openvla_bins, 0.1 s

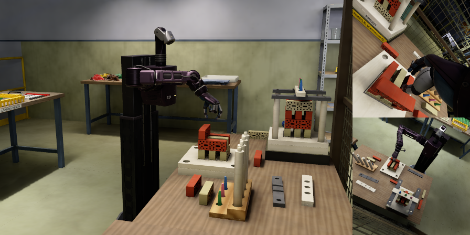R 166 -3 1665, -2 99 16, 96 6 -29, 34, tips 13 16 104, 20 63 105, 5 62 105, -9 34 56, -18 33 49. Base. Camera 586, 0 -98 -21

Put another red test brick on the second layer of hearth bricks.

145 134 132 121 128 131 108 128 128 128 128 128 128 128 128 128 128 128 128 128 128 128 128 128 128
